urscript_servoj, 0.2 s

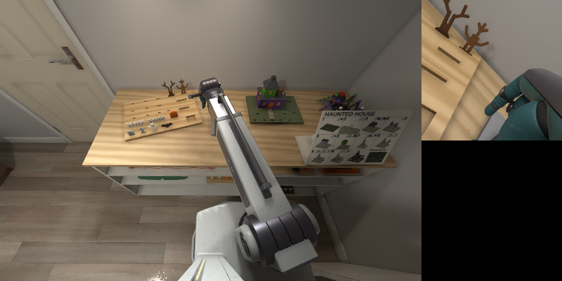R joints -18 92 81 -6 -54 9, 693 212 153, 2 0 -100, 98 19 2, 13, tips 21 23 122, 21 73 123, 5 29 74, -8 26 70, -17 29 63. Torso joints 613. Base. Head 0 57. Camera 24 172 799, 54 0 -84, 0 -100 0
servoj([-0.3163, 1.6035, 0.081, -0.0972, -0.9441, 0.1550])
rq_move(219)
set_thumb([0.021, 0.023, 0.122])
set_index([0.021, 0.073, 0.123])
set_middle([0.005, 0.029, 0.074])
set_ring([-0.008, 0.026, 0.070])
set_little([-0.017, 0.029, 0.063])
set_torso([0.613])
set_base([0.000, 0.000, 0.0000])
set_head([-0.0005, 0.9996])

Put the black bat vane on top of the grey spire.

servoj([-0.4108, 1.5782, 0.086, -0.1413, -0.9340, 0.2309])
set_index([0.021, 0.074, 0.123])
set_middle([0.006, 0.029, 0.074])
set_ring([-0.008, 0.026, 0.068])
set_little([-0.017, 0.030, 0.064])
